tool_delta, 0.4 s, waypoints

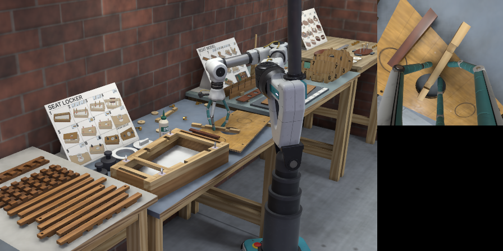R 146 928 2291, 0 100 0, 35 0 94, 48, tips 0 -31 200, 26 15 199, -26 15 200. Base. Camera 971, 0 37 93, 100 -1 0

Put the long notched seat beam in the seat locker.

R500500501499500501494t500505500i496498500m504497500 B500500500
